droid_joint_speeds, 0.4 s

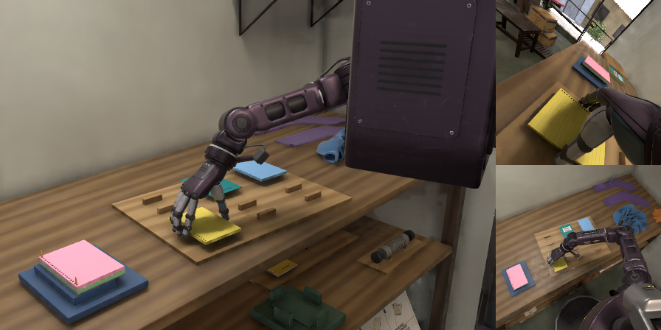R joints 49 51 -75 101 82 -44 -29, 436 -113 29, -4 3 -100, 36 93 1, 81, tips 13 -10 103, 18 88 105, 3 90 105, -11 90 102, -23 87 86. Torso joints 699. Base. Camera -64 638 484, 45 -82 -35, -88 -47 0

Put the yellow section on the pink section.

[0.00, 0.00, 0.00, 0.00, 0.00, 0.00, 0.00, 0.19, 0.000, 0.012, 0.004, 0.000, -0.008, 0.001, 0.000, -0.016, 0.000, 0.000, -0.016, 0.000, 0.000, -0.008, 0.005, 0.000, 0.000, 0.000, 0.000]
